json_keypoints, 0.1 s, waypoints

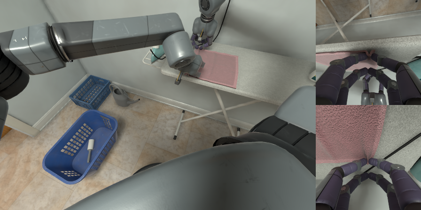R 666 -536 906, 30 -30 -91, 71 71 0, 2, tips 22 -12 175, 22 10 174, -22 7 174, -22 -8 174. L 503 -370 910, 41 -58 -71, 82 57 0, 8, tips 22 15 173, 22 -12 173, -22 -8 173, -22 8 173. Camera 114 -28 1312, 52 -22 -83, -40 -92 0
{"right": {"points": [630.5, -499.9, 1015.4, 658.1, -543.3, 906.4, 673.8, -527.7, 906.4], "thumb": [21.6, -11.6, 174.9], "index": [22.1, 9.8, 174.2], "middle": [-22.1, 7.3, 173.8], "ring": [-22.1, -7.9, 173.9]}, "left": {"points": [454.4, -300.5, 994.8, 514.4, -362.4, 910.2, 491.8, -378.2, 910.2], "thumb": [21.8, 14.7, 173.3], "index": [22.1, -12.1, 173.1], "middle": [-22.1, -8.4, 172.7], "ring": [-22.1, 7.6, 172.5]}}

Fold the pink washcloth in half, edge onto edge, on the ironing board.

{"right": {"points": [632.0, -500.5, 1012.8, 660.0, -543.2, 903.8, 674.3, -528.8, 903.7], "thumb": [21.7, -5.1, 172.3], "index": [22.1, 1.6, 171.1], "middle": [-22.1, 0.7, 171.2], "ring": [-22.1, -1.3, 171.3]}, "left": {"points": [456.4, -300.1, 991.4, 513.7, -364.2, 907.1, 496.7, -376.1, 907.1], "thumb": [21.8, 10.9, 172.4], "index": [22.1, -5.1, 170.9], "middle": [-22.1, -1.8, 170.9], "ring": [-22.1, 1.6, 170.5]}}
